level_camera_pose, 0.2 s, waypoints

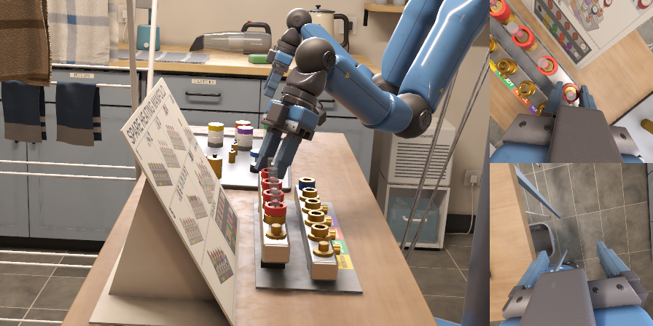R 92 385 2245, -34 94 1, 2 0 100, 94. L 66 375 1333, -33 90 -28, -64 0 77, 34. Base. Camera 1338, 1 27 96, 100 -5 0
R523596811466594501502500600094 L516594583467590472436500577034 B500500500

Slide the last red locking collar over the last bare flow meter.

L516594583467590472436500577000
